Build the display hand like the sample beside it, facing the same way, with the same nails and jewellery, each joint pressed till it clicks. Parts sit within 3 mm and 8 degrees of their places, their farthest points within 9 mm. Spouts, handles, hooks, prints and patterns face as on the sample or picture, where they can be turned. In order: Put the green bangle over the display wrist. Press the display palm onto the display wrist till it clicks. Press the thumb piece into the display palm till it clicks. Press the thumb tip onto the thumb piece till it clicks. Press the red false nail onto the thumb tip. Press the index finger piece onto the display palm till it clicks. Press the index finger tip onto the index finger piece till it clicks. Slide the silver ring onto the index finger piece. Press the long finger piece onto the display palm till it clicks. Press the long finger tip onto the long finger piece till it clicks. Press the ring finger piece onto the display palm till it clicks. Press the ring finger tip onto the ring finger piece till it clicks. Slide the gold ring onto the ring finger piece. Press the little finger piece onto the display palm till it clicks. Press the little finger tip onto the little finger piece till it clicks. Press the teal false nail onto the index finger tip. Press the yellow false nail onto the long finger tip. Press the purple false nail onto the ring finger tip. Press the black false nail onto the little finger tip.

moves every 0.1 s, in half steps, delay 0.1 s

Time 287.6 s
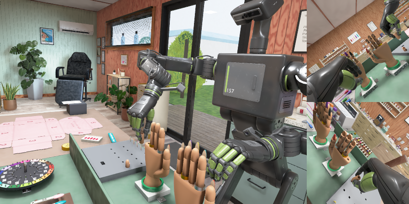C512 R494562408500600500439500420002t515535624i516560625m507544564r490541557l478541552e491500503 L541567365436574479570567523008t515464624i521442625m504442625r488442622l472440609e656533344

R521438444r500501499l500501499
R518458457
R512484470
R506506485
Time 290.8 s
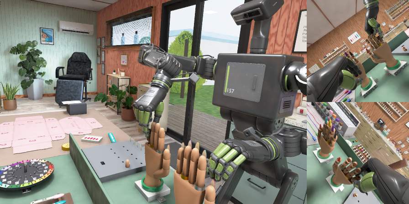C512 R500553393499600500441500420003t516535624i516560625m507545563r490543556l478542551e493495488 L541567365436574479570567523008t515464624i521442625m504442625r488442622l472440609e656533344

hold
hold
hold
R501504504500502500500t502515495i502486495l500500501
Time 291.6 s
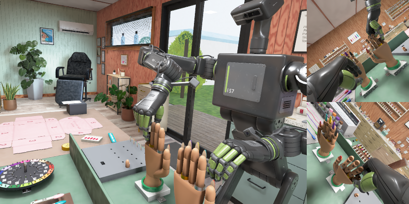C512 R500557393499600500440499420001t516536624i516559625m507545564r490543557l478542551e493496487 L541567365436574479570567523008t515464624i521442625m504442625r488442622l472440609e656533344

R500536508m500500499
R500536508t504530486l501500499
hold
R498536508
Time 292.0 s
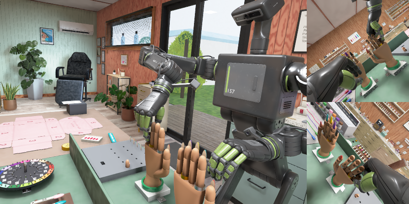C512 R500557393497600498440497420000t515537623i516560625m507545563r490543556l478542551e493497487 L542566365436574479570567523008t515464624i521442625m504442625r488442622l472440609e656533344

hold
hold
R498518506t502516494i503483494
R499502504t500499500i500499500
R499500502t500498500i500502500
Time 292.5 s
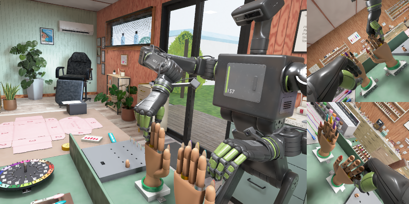C512 R500557393498600499440498420001t515536623i516560625m507545563r490543556l478542551e493497487 L542567365436574479570567523008t515464624i521442625m504442625r488442622l472440609e656534344

Rt500497500i500504500
Rt500494500i500506500m500500502r500499502l500499501
Rt500493500i499506500m500497504r500497503l500498505
Ri499502500m500498507r500498506l500499504
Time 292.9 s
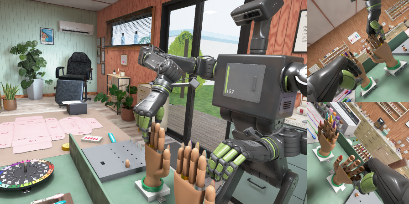C512 R500557393499600500440499420009t515530624i516565625m507544564r490542557l478541551e493497487 L541567365436574479570567523008t515464624i521442625m504442625r488442622l472440609e656533344

R501496502m500499507r500499504l501498504
Rt500500501l501499504
Rr500500502l501499504
R501490502m499500502r500500502
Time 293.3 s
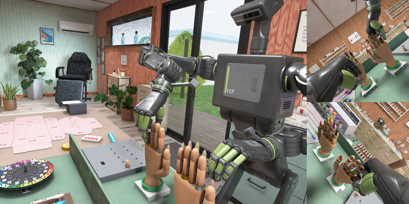C512 R500557393499600500440499420013t515527624i515567625m507542571r490540562l479539557e493496487 L541567365436574479570567523008t515464624i521442625m504442625r488442622l472440609e656533344

R499478502r500500502
R499466504m500501502r500500502l500500501
R496460507498504499500r500500502
R491474512498506499500
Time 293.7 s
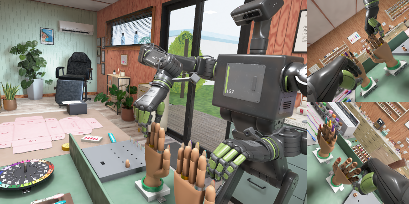C512 R500552393499600500440499420012t515527625i515567625m506543573r490540565l479539559e493495488 L541567365436574479570567523008t515464624i521442625m504442625r488442622l472440609e656533344

R483502518500510500500
R475532524500514500500e495512511
R467552531500518500500e494518515
R462560535501520498500
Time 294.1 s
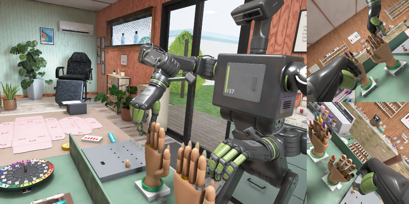C512 R496554397499600500433499426013t515527625i515566625m507543574r490540566l479539560e493495490 L541566365436574479570567523008t515464624i521442625m504442625r488442622l472440609e656533344

R459564537501522498500
R461564537500522500500
R461564537500522500500
R465558532500520500500
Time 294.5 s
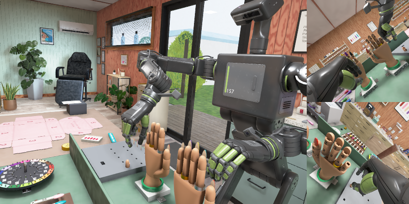C512 R487569404500600500422500438013t515527625i515566625m507543574r490540566l479539560e491501494 L541567365436574479570567523008t515464624i521442625m504442625r488442622l472440609e656533344

R471550525500516500500e498524508
R483546518500510500500e500518500
R493550511
R499544504
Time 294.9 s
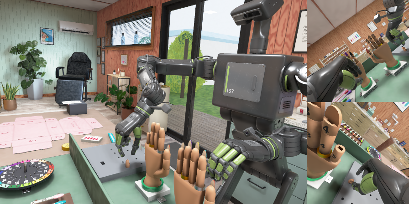C512 R482580409500600500416500446013t515527625i515566625m507543574r490540566l479539560e491507496 L541567365436574479570567523008t515464624i521442625m504442625r488442622l472440609e656533344

R499532502
R499516502
R501506502
hold
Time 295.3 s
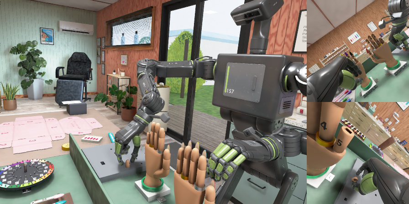C512 R481587409500600500416500446013t515527625i515566625m507543574r490540566l479539560e491512495 L541567365436574479570567523008t515464624i521442625m504442625r488442622l472440609e656533344

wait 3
Rt500506500i500496501
R499498502
Rt500505500i501495500
Rt500505500i501492500
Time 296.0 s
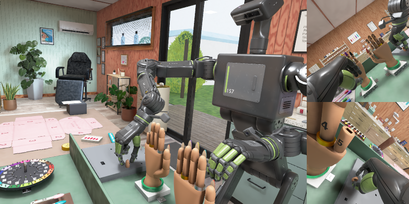C512 R481586409500600500416500446007t515531625i515564626m507543574r490540566l479539560e491512495 L541567365436574479570567523008t515464624i521442625m504442625r488442622l472440609e656533344

Rt500505500
Rt500500499i501493500
Rt501503499i501495498
R501500502t501508498i502491497m500500499r500500499l500500499
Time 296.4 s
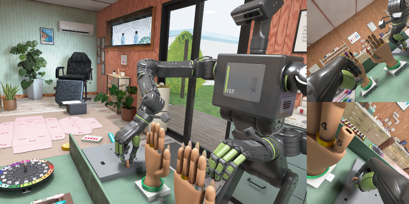C512 R481586409500600500416500446001t515534625i516558627m507543574r490540566l479539560e491512495 L541567365436574479570567523008t515464624i521442625m504442625r488442622l472440609e656533344

Rt501512497i502490496m500500497r500500497l501500497
Rt501512496i502489496
R501494502t501512496i501488495m500500497r500500497l501501497
R499482502m500500497r500500497l501500497
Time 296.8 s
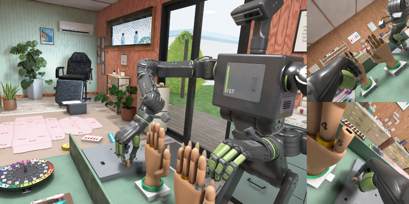C512 R481586409500600500416500446000t515536624i517556626m507543571r490540563l479539557e491512495 L541567365436574479570567523008t515464624i521442625m504442625r488442622l472440609e656533344

R500460500m500500497l500500498
R504438499i502488496m500500497r500500497l500500498
R512420495498502501500e500456500
R518406486m500500497r499501497l500501498e502448492
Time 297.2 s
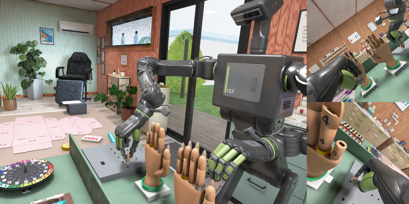C512 R482579409500600500416500446000t515536624i516555625m507544568r491540560l479539554e491508496 L541567365436574479570567523008t515464624i521442625m504442625r488442622l472440609e656533344

R527404476e505450481
R537410468499500502500m500500497l500501498e509456467
R545412464e512454462
R548414461499500502500m500501498r500501499l500501499
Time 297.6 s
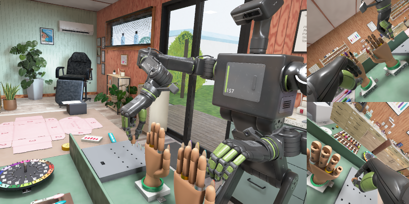C512 R487560404499600499415498447000t515536624i516555626m507544565r490541557l478540552e492498493 L541567365436574479570567523008t515464624i521442625m504442625r488442622l472440609e656533344

R545424464499502502500
R539434471
R528456479498500501500t501512496r500502499
R521482485
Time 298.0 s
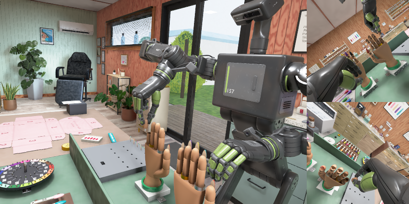C512 R497542395497600498415497447000t515536624i516555626m507545563r490542556l478541551e496488483 L542567364436574479570567523008t515464624i521442625m504442625r488442622l472440609e656533344

R512504493499500502500
R505514497
R501514502
hold
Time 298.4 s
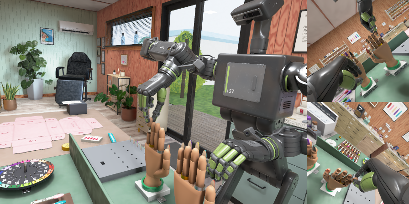C512 R499543393496600498415496447000t515536624i516555626m507545563r490543556l478541551e496489481 L541567365436574479570567523008t515464624i521442625m504442625r488442622l472440609e656533344

hold
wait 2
R499498502
hold
hold
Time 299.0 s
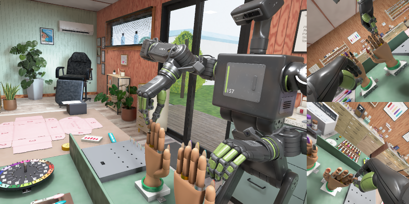C512 R499544393496600498415496447000t515536624i516555626m507545563r490543556l478541551e496490481 L541567365436574479570567523008t515464624i521442625m504442625r488442622l472440609e656533344

hold
R499498502501500498500
hold
R499500502502502499500
R499500502502502499500
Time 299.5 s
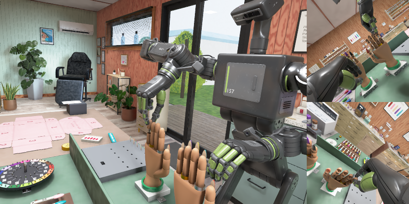C512 R499544393497600498415497447000t515536624i516555626m507545563r490543556l478541551e496490481 L541567365436574479570567523008t515464624i521442625m504442625r488442622l472440609e656533344

R498500501503500497500
R498500501
hold
hold
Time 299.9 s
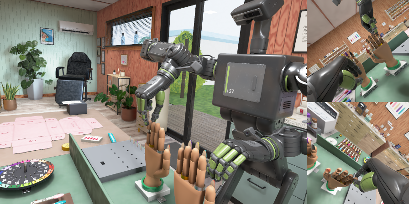C512 R499544393499600500415499448000t515536624i516555626m507545563r490543556l478541551e496490480 L541567365436574479570567523008t515464624i521442625m504442625r488442622l472440609e656533344

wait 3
R501498504501500498500
hold
R501500502501502498500
R501502502502502499500
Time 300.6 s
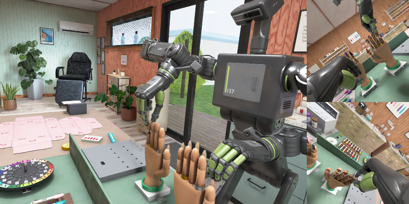C512 R499544393500600501415500448000t515536624i516555626m507545563r490543556l478541551e496490480 L541567365436574479570567523008t515464624i521442625m504442625r488442622l472440609e656533344

R501506502502500499500
R501508504
R499506504
hold
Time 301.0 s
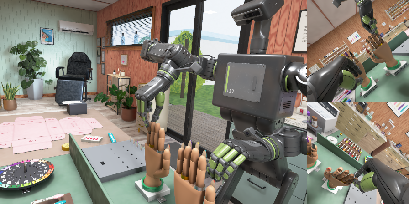C512 R499545393500600502415501448000t515536624i516555626m507545563r490543556l478541551e496491479 L542567365436574479570567523008t515464624i521442625m504442625r488442622l472440609e656533344

hold
hold
R501512504t502521493i503481492m500500501r500499501e500498500
R502520507t504531486i506471485
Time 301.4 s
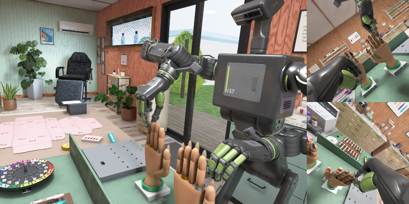C512 R499546393501600502415501448000t515536624i516555626m507545563r490543556l478541551e496491479 L542567365436574479570567523008t515464624i521442625m504442625r488442622l472440609e656533344

R502530509t504533484i504469482
R500540508t504532484i502468482m500500499r500501500
R499544510i505468482
R497550512
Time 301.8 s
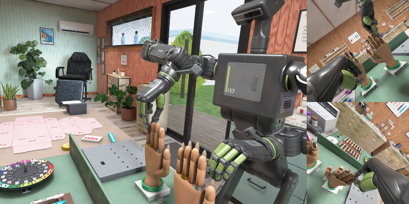C512 R499547393500600500415500448000t514538624i517555626m507545564r490543556l478541551e496491480 L542566365436574479570567523008t515464624i521442625m504442625r488442622l472440609e655533344

R497544510t505531485
R497544510
R497544510
hold
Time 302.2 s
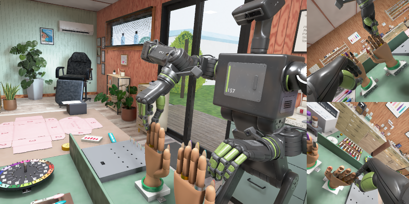C512 R499548393500600500415499448000t513539623i517556626m507545563r490543556l478541551e496492480 L542566365436574479570567523008t515464624i521442625m504442625r488442622l472440609e655533344

hold
R498522506t503516494i503482493
R501502504t500501500i500499500
R501498502t499498500i499502500
Rt499496500i498504500
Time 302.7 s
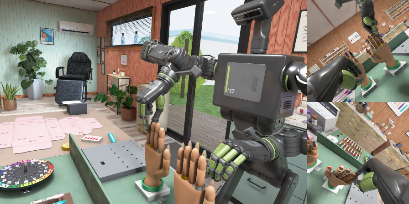C512 R499548393501600502414502448000t514537623i517558626m507545563r490543556l478541551e496491479 L541567364437574479570567523008t515464624i521442625m504442625r488442622l472440609e655533344

Rt500491500i499509499m500500502r500499502l500499501
Rt501489501i499509499m500497504r500500504l500499504
Rt501489501i499505499m500499507r500498505l500499503
Rt501497501i499501500m499500506r499500504l501499505
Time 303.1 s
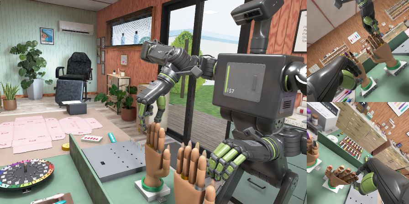C512 R500548393501600502414502448011t514528624i516566625m507543566r490543559l478540554e496491479 L541566365436574479570567523008t515464624i521442625m504442625r488442622l472440609e656533344

R499496502t501504500i500496500m499501507r500498506l501499505
R499484502
R499472504t500506499i500496499
R499466512t501513497i501489497m500500498r500500498l500500499
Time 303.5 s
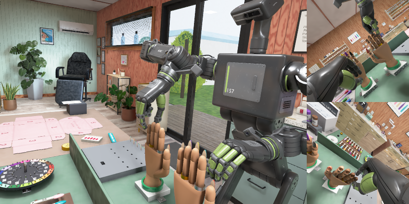C512 R499546393500600502415501448008t515530624i516564625m506543574r490540566l479539559e496491479 L541567365436574479570567523008t515464624i521442625m504442625r488442622l472440609e656533344

R496472524t500502499i500497499m500500501r499500500l500500501e496484522
R490490539498502499500t501507498i501492498m500500499r500500498l500500499e493488533
R486514554t500497501i500502501m500500501r500500501l500500501
R481534572500502500500t500504499i500496499m500500498r500500499l500500498
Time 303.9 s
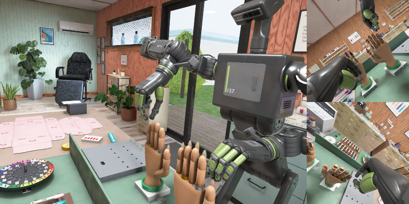C512 R498543399501600501414501449000t516538622i516556623m506543573r490540565l478539559e495488484 L542567365436574479570567523008t515464624i521442625m504442625r488442622l472440609e656533344

R477542587500502500500t499493502i499507502m500500501r500500502l500500501
R475548595500502500500t499494502i499506502r500500501
R474548597500504500500e491526591
R475546595e498522595
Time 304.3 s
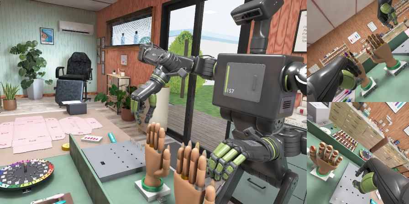C512 R492553419500600501413501451006t515532624i516562625m506543574r490540566l478539560e491494505 L541566365436574479570567523008t515464624i521442625m504442625r488442622l472440609e656533344

R473546592500504500500e504524596
R475548593e510528596
R475546593500502500500
R473548594500504500500
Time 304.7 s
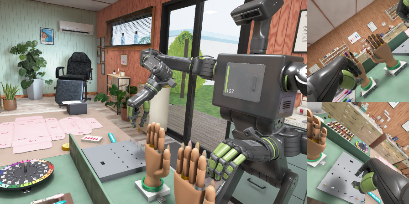C512 R487562436500600501412501452006t515531625i515562626m506543574r490540566l478539560e492498521 L541566365436574479570567523008t515464624i521442625m504442625r488442622l472440609e656533344

R473546594
R476544591499502502500
R478542583499502502500
R482538568500504500500
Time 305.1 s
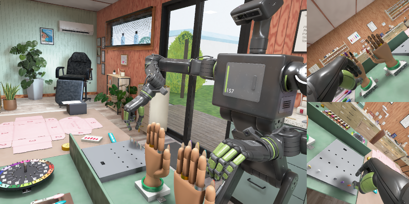C512 R481573456500600500411500454006t515531625i515562626m506543574r490540566l478539560e499505541 L541567365436574479570567523008t515464624i521442625m504442625r488442622l472440609e656533344

R487536548
R493540525e509506515
R497544510e497506495
R499536502
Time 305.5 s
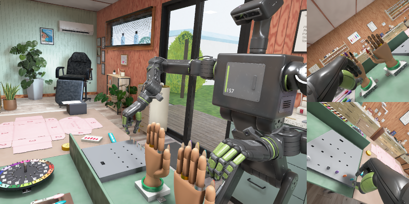C512 R478582465500600500411500455006t515531625i515562626m506543574r490540566l478539560e504508550 L541566365436574479570567523008t515464624i521442625m504442625r488442622l472440609e656533344

R502524501
R502510501
hold
hold
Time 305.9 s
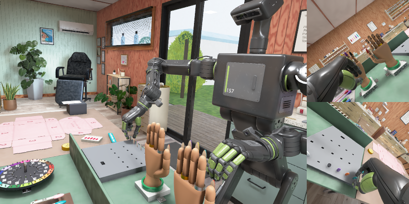C512 R478586465500600500410500455006t515531625i515562626m506543574r490540566l478539560e503509548 L541567365436574479570567523008t515464624i521442625m504442625r488442622l472440609e656533344

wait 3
R502498499
hold
R502498499
hold
hold
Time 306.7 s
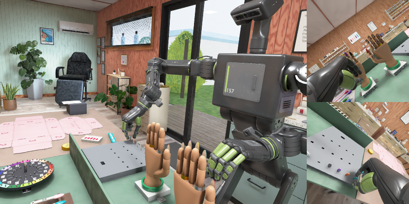C512 R478586465500600500410500455006t515531625i515562626m506543574r490540566l478539560e503509548 L541567365436574479570567523008t515464624i521442625m504442625r488442622l472440609e656533344

hold
R501498502t500501500i500499500
hold
R499498502
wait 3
Rt500506500i500495500
hold
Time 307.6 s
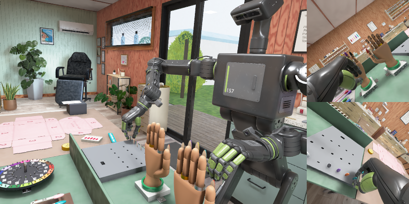C512 R478586465500600500410500455005t515532625i516561626m506543574r490540566l478539560e503509548 L541567365436574479570567523008t515464624i521442625m504442625r488442622l472440609e656533344

Rt501506500i501494500
Rt500505500i501494500
Rt500505500i501494500
Rt500502499i500496499
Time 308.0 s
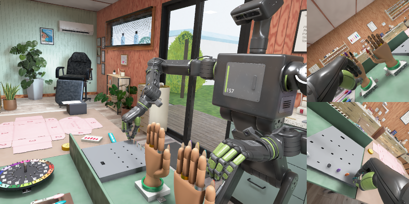C512 R478586465500600500410500455000t515539625i516555626m506543574r490540566l478539560e503509548 L541567365436574479570567523008t515464624i521442625m504442625r488442622l472440609e656533344

Rt501506497i501493497m500500499r500500499l501500499
Rt501511496i502489496m500500497r500500497l501500497
R502490501t501512496i502489496
R504478501m500500497r500500497l501500497
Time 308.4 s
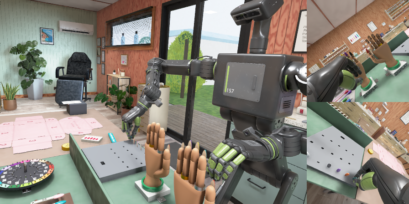C512 R478586465500600500410500455000t515540624i517553626m506543573r490540565l479539558e503509548 L541567365436574479570567523008t515464624i521442625m504442625r488442622l472440609e656533344

R505456497m500500497r500500497
R506432491498500501500m500500497l501501498
R511420476m500500497r500500497l500500498
R518420455499500502500
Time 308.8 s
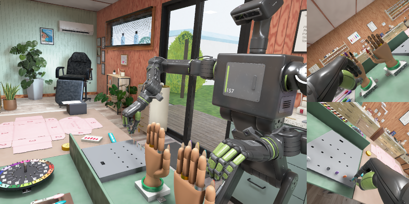C512 R478576463500600499410499456000t515541624i517553626m506544568r490540561l479540555e504506549 L541567365436574479570567523008t515464624i521442625m504442625r488442622l472440609e656533344

R528430435499500504500t502511496m500500497r500501497l500500498e467468446
R533444422497500505500
R536452412497500505500m500500497l500501498
R538458411497500505500m500501498r499501498
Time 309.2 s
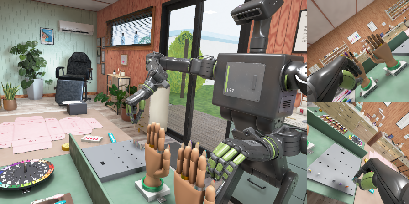C512 R483563451497600498411496455000t515541624i517553626m506544565r490541558l479540553e498502540 L541566365436574479570567523008t515464624i521442625m504442625r488442622l472440609e656533344

R538456411497502505500e471470399
R538456411497502505500
R538456411497500505500m500501499r500502499l500501499
R536456412497500505500
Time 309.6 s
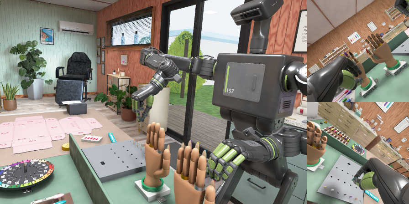C512 R491554431493600496410492456000t515541624i517553626m506545563r490542556l478541551e492496517 L541567365437574479570567523008t515464624i521442625m504442625r488442622l472440609e656533344

R536456412495500505500e504474398
R536456412495500505500e512472400
R538456413496500507500e518474401
R538456413496500507500e526476403
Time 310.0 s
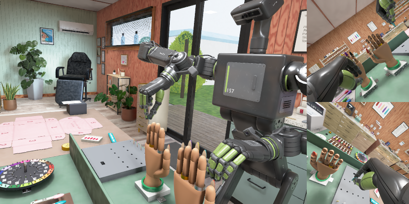C512 R498545412490599493411487457000t515541624i517553626m506545563r490543556l478541551e492491496 L541567365436574479570567523008t515464624i521442625m504442625r488442622l472440609e656533344

R536458412495500505500e530478409
R535458414495500505500
R530462425497500505500
R523472444497500503500
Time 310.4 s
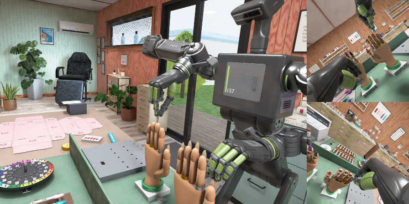C512 R506536392485598490411482457000t515541624i517553626m506545563r490543556l478541551e499486476 L541566364436574479570567523008t515464624i521442625m504442625r488442622l472440609e656533344

R516490463497500503500
R510512478
R504526491
R502526499
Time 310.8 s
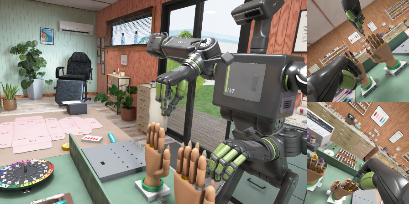C512 R510534382483598489412480458000t515541624i517553626m506545563r490543556l478541551e503486467 L541567365436574479570567523008t515464624i521442625m504442625r488442622l472440609e655533344

R501516502
hold
hold
hold
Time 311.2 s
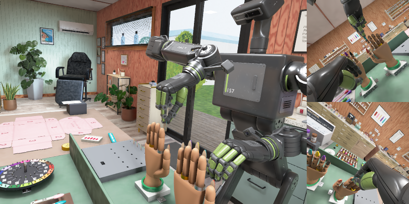C512 R510538382483598489412480458000t515541624i517553626m506545563r490543556l478541551e503488466 L541567365436574479570567523008t515464624i521442625m504442625r488442622l472440609e655533344

R499498504
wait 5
R501498504
R500498506
hold
hold
